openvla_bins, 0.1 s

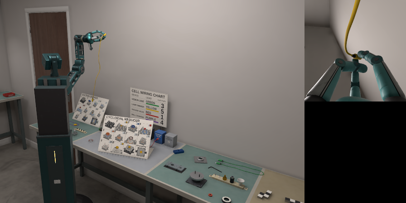R -414 -555 2035, 98 -18 -8, -2 -50 87, 16, tips 0 22 125, 14 8 156, -10 6 154. Base. Camera 1805, 3 -96 -28

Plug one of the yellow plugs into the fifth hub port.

128 128 128 128 128 128 3 128 128 128 128 128 128 128 128 128 128 128 128
